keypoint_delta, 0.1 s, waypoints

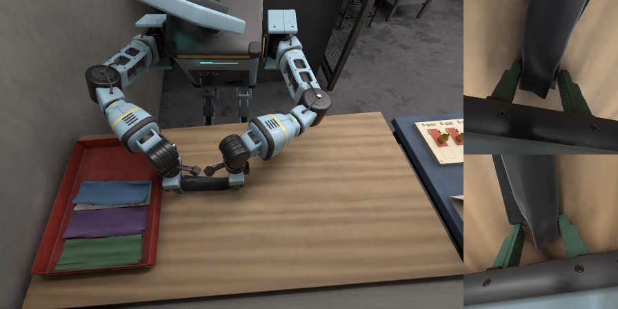R -217 734 311, 0 100 0, 7 0 -100, 47. L -14 735 321, -1 100 0, -8 0 100, 50. Base. Camera 1597, -3 86 51, 100 4 0

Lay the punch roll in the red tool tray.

R500502500500501493500500502 L500502500500500492500498501 B500500500
